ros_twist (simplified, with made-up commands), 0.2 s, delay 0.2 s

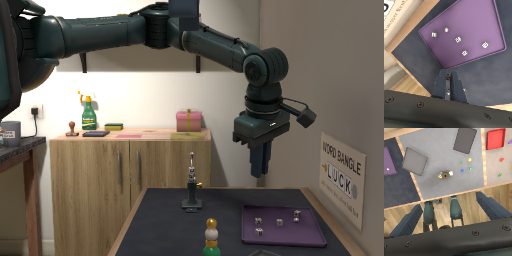R 391 -144 1059, 0 0 -100, 0 -100 0, 110. L 514 269 812, 1 30 -95, -73 -65 -21, 10. Base. Camera 410 -529 1008, -3 99 -14, 100 4 0

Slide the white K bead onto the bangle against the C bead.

right_twist: {linear: {x: 0.000, y: 0.000, z: 0.000}, angular: {x: 0.00, y: 0.00, z: 0.00}}
right_gripper: {position: 0.110}
left_twist: {linear: {x: -0.083, y: 0.051, z: 0.039}, angular: {x: 0.34, y: -0.67, z: 1.55}}
left_gripper: {position: 0.007}
cmd_vel: {linear: {x: 0.000, y: 0.000}, angular: {z: 0.00}}
